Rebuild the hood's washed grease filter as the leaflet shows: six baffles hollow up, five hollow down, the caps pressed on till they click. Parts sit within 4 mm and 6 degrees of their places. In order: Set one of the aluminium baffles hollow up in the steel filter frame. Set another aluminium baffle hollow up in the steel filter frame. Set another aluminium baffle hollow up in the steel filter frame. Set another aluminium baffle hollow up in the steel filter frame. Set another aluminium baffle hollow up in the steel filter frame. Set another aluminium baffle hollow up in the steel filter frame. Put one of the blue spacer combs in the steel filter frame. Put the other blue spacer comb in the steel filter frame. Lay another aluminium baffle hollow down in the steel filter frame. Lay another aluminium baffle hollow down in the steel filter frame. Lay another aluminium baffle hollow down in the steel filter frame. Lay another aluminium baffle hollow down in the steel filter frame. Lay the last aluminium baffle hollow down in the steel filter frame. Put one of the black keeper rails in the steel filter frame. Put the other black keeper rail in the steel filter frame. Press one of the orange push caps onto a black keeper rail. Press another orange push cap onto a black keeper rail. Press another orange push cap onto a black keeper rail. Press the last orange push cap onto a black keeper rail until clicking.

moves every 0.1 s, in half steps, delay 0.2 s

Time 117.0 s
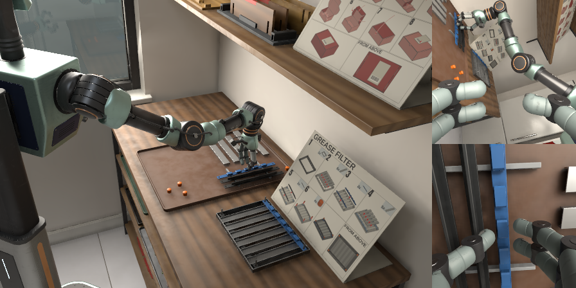C532 R538731582498600503459497591019t500482646i512517646m488517646e480665526 L382678591595502468489408463033t500526629i512476630m488475631e289696542

R498506498
hold
R500498498
hold
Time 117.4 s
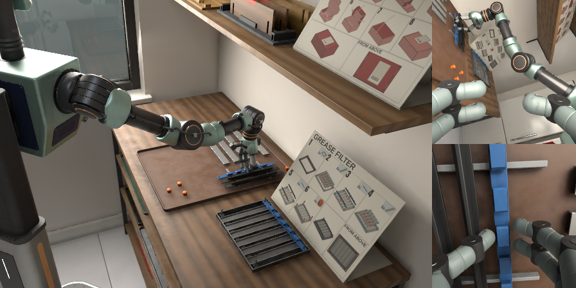C532 R538734581498600503459497591018t500482646i512517646m488517646e480665527 L382678591595502467489408463033t500526629i512476630m488475631e289696542

hold
Rt500505500i500497501m500497501
Rt500506500i500496501m500496501
R495496497500498500500t500506500i500495500m500496500
Rt500506500i500494500m500494500
Rt500501500i500497500m500499500
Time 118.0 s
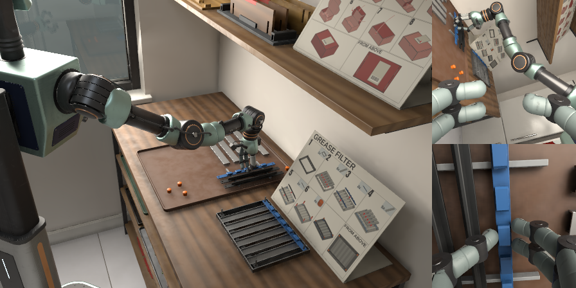C532 R538734581499600503459497591012t500486646i512515647m488514647e480665527 L382678591595502467489408463033t500526629i512476630m488475631e289696542

Rt500504498i500496499m500497499
Rt500508496i500494497m500494497
Rt500511495i500492496m500492496
R498496498
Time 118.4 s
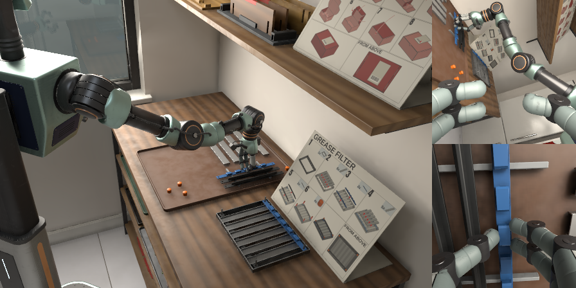C532 R538734581498600503458497591009t500488646i512513647m488513647e480665527 L382678591595502467489408463033t500526629i512476630m488475631e289696542

R498490498t500511495i500492497m500492497
R496470501
R489452507500502500500 L498498498504500499500
R463450527502510498500 L498498498511500495500
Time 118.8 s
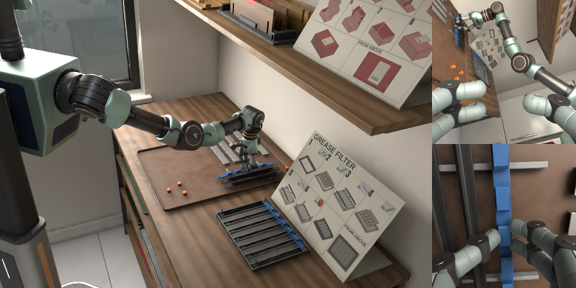C532 R538733581498600503458497591008t500488645i512513647m488513646e480665527 L382678591595502467489408463033t500526629i512476630m488475631e289696542

R432456553501518496500 L498498498522502491500
R402474572499526496500 L496500499532502488500
R381488581500534498500 L496500499540500487500
R364496578500540500500 L496500499542500486500
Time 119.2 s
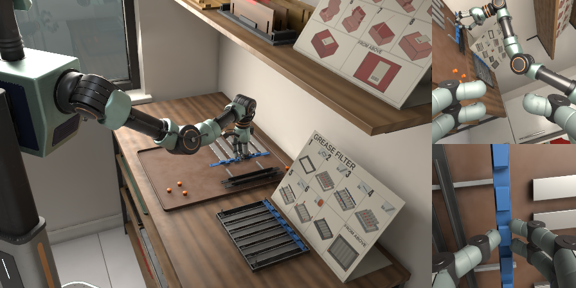C532 R526723591501600503469497595008t500488645i512513647m488513647e475670527 L382678590594502467484415450033t500526629i512476630m488475631e290696542

R355496572502546502500 L497498497542502484500
R348498562502550502500 L499498496542502484500
R359498547501548504500 L499498496540500487500
R394498529501536504500 L499498496532500488500
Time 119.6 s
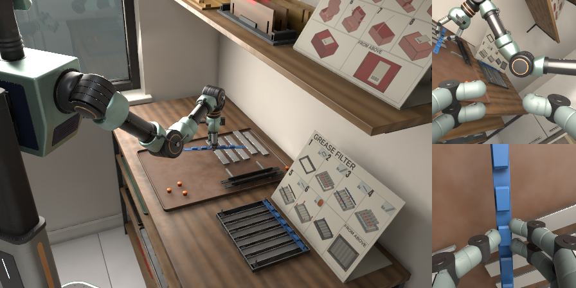C532 R497723607502600504501496600007t500489645i512513647m488513647e458679535 L382678591594501467475436427033t500526629i512476630m488475631e290696542

R434496515501524504500 L497498497523500493500
R470498505 L500498498
L502498498504500499500
hold
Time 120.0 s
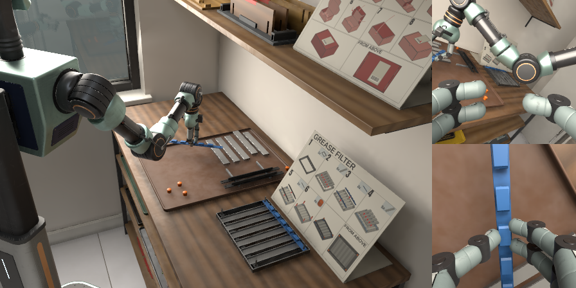C532 R481723611501600504520496598007t500489645i512513647m488513647e449682538 L382678590594502467472451417033t500526629i512476630m488475631e290696542

R502498498
R500498498500500500500
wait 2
L499498496
hold
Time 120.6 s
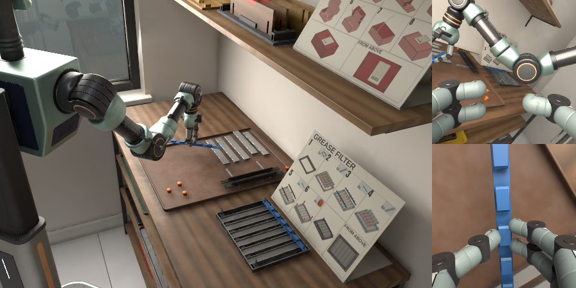C532 R481723611501600504520496598007t500489645i512513647m488513647e448682538 L382678590594502467472451417033t500526629i512476630m488475631e290696542

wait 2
B500500498
B501501491
B503501481
B504502470
